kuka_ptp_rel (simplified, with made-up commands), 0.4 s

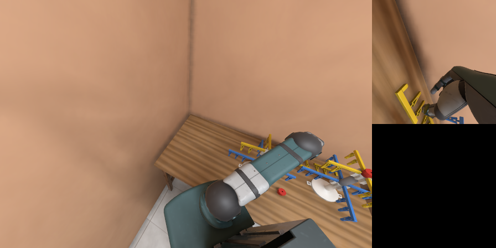R joints 83 69 67 -3 -48, 136 -751 92, -41 -37 -84, 69 -73 -1, 17, tips 16 25 125, 15 69 126, 7 44 74. Torso joints 650. Base. Head -20 48. Camera 14 145 881, 63 -23 -74, -34 -94 0

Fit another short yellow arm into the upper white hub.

PTP_REL {A1 1.41, A2 3.39, A3 -2.61, A4 -1.56, A5 -0.63}
